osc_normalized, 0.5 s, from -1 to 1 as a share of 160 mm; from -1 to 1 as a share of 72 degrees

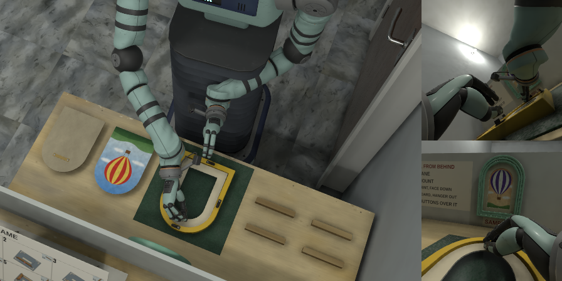R 612 47 29, 45 62 -64, 89 -27 36, 0, tips 12 36 103, 19 43 105, 4 41 104. L 420 56 54, 91 8 -40, -39 -17 -91, 11, tips 12 -25 104, 17 -49 106, 3 -48 105. Base. Camera 992 182 1577, -37 -8 -92, -28 96 3

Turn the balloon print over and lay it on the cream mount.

[-0.379, -0.296, 0.232, -0.177, -0.119, -0.119, 0.44, -0.003, -0.103, 0.011, 0.005, 0.097, 0.007, 0.003, 0.093, 0.004, 0.027, 0.252, 0.174, 0.000, 0.000, 0.000, 1.00, 0.014, -0.113, -0.031, -0.005, 0.076, -0.027, 0.000, 0.047, -0.017, 0.000, 0.000, 0.000]
